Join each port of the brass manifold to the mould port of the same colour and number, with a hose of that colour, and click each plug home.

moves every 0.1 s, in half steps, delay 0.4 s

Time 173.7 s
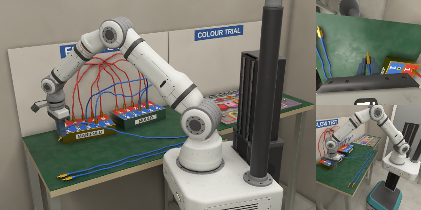C520 R397659598507599514436494576015e462550556

R521506597529492462500
R544516591516496479500
R550520574507498491500
R544520551
R526514528
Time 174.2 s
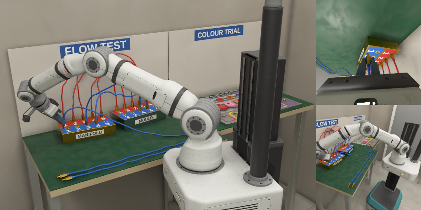C520 R393656623543576549427497569015e447577560

hold
hold
R501500498
hold
hold
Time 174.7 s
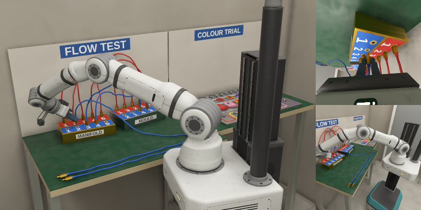C520 R403660639549567555426499567015e448582567

hold
hold
hold
hold
R501508498
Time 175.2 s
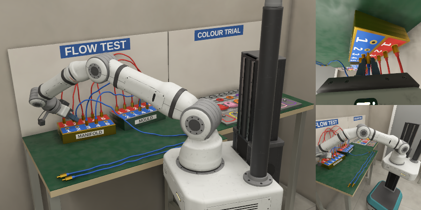C520 R403660639549567555426499567015e448582568

R502514499
R502514499
R502510501
R500512500
R500514500
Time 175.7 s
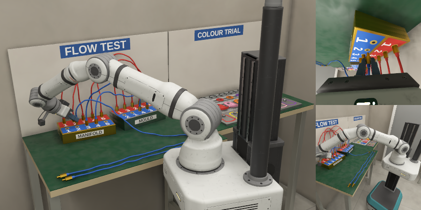C520 R403660639549567555426499567015e448582568

R502520501498500501500
R502524501
R502530501495500503500
R502532501
R502538501
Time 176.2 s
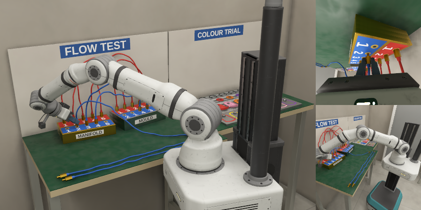C520 R403663639549567556426499567015e447584568

R502542501
R503544503493500502500
R503540503
R503538503
R503534503
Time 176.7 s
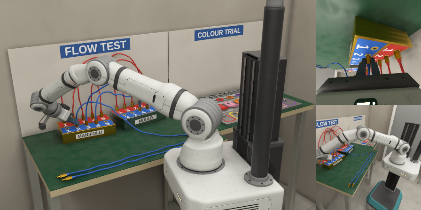C520 R403665639549567556426498567015e447585568

R502518501496500501500
R502500501498500499500
R502496501
R502496501498500499500
hold
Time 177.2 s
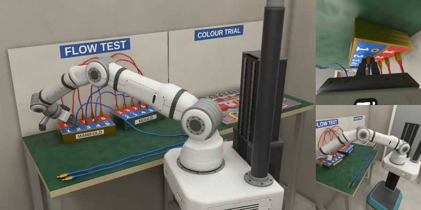C520 R403666639549567556426498567015e447586568

hold
R502496501500500500510
R502496501500500500507
hold
hold
hold
